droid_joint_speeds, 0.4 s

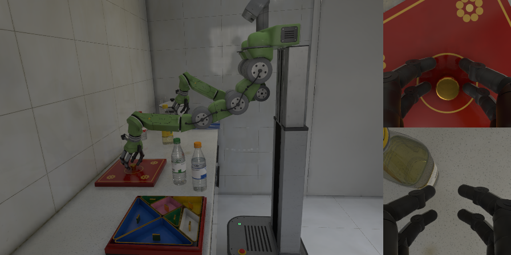R joints -5 -25 97 50 111 132 -91, 530 -246 216, 27 -32 -91, -77 -64 0, 27, tips 18 -22 146, 18 22 146, -18 22 146, -18 -22 146. L joints 7 34 23 39 41 -96 83, 714 220 52, 30 -17 -94, -49 -87 0, 27, tips 18 22 146, 18 -22 147, -18 -29 147, -18 30 146. Torso joints 707. Base. Camera 226 1329 538, 14 -96 -26, -99 -13 -6

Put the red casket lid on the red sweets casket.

[0.00, 0.00, 0.00, 0.00, 0.00, 0.00, 0.00, 0.78, 0.000, 0.000, 0.000, 0.000, 0.000, 0.000, 0.000, 0.000, 0.000, 0.000, 0.000, 0.000, 0.00, 0.03, -0.04, -0.04, -0.01, 0.04, -0.02, 0.78, 0.000, 0.000, 0.000, 0.000, 0.000, 0.000, 0.000, 0.011, 0.003, 0.000, -0.011, 0.003, 0.000, 0.000, 0.000, 0.000]
